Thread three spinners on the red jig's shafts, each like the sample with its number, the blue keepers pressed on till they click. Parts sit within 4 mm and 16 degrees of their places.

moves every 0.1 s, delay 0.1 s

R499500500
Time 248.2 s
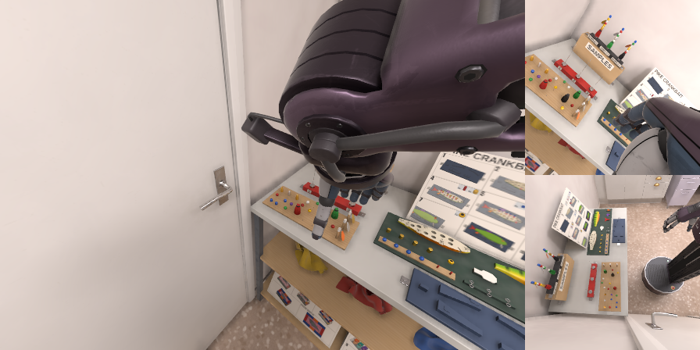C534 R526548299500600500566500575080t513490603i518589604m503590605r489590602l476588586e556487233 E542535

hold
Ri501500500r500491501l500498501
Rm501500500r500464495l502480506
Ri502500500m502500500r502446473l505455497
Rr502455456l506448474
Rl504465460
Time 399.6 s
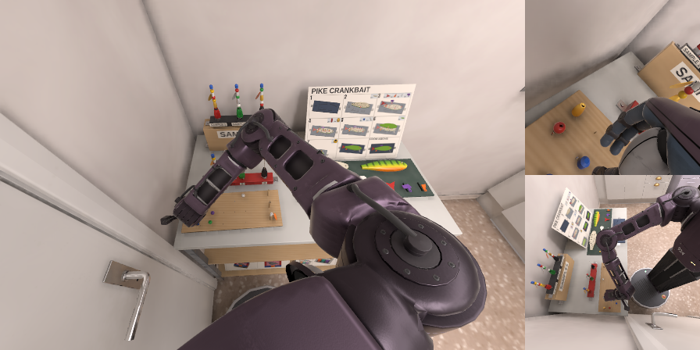C554 R449652325500600500483500598020t513523604i520555605m505556606r492534555l482533550e503570327 E466554

hold
hold
R500499498
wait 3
R498504499
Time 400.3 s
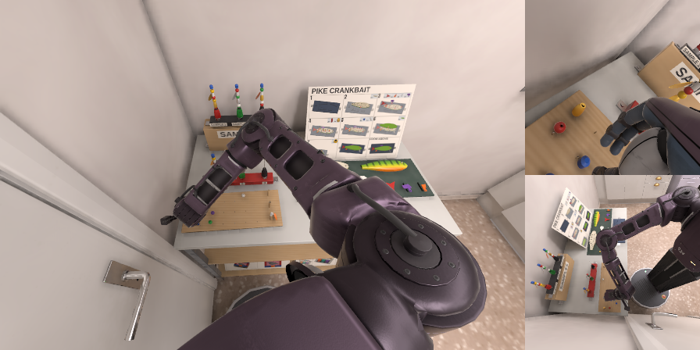C554 R449652325500600500483500598020t513523604i520555605m505556606r492534555l482533550e503570327 E466554

R497508499
R496514498
R496518498
R497515498
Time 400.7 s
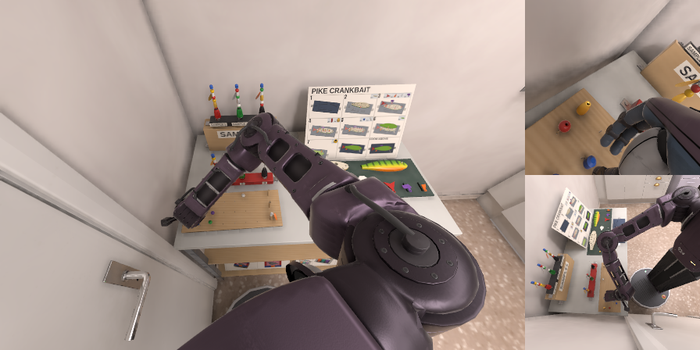C554 R448655325500600500483500598020t513523604i520555605m505556606r492534555l482533550e502572326 E466554

R498509499
hold
R500501499
hold
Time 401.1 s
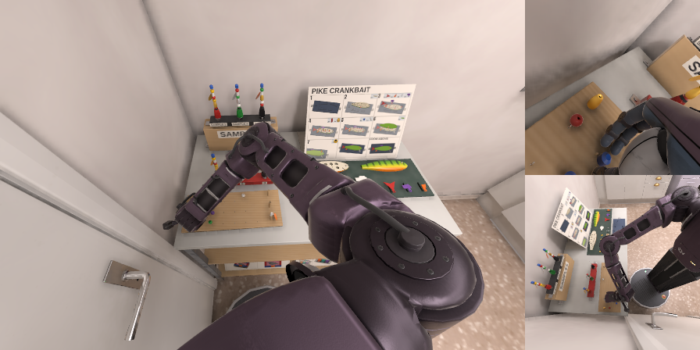C554 R447660325500600500483500598020t513523604i520555605m505556606r492534555l482533550e501576324 E466554

hold
Rt500505500i500495500m500494500
hold
Rt500505500i500494500m500494500
Rt500505500i500495500m500495500
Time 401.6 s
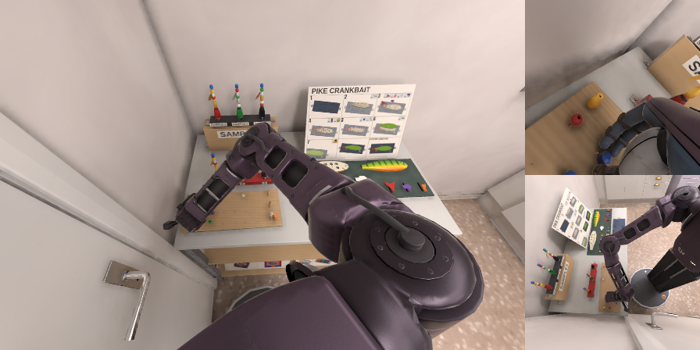C554 R447660325500600500483500598013t513526604i520552606m505552606r492534555l482533550e501576324 E466554

Rt500504500
Rt500504499i499497499m500497499r500500499l501500499
Rr500500498l501500498
Rt500505498i499497499m500496498
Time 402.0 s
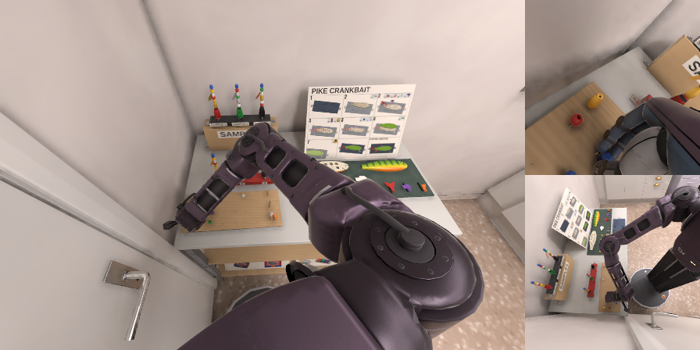C554 R447660325500600500483500598006t513529605i520548606m505548606r492534555l482533550e501576324 E466554

Rr500500498l500500498
R500499499r500501498
R500497499
R500492499e498492502
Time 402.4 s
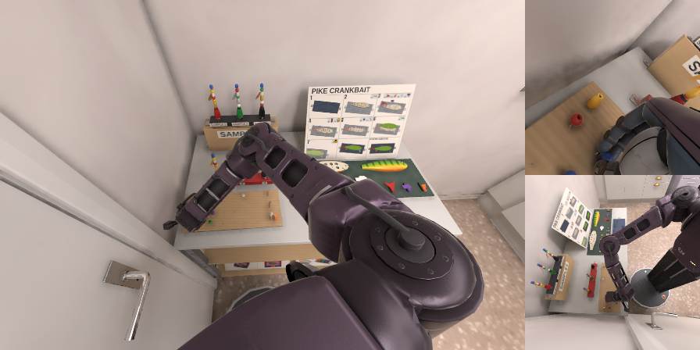C554 R447660325500600500483500598006t513529604i520547605m506547605r492534553l482533548e501576324 E466554

R500486499
R501473500500499499500
R503460503500497499500e505466512
R507451508500495500500e508453514
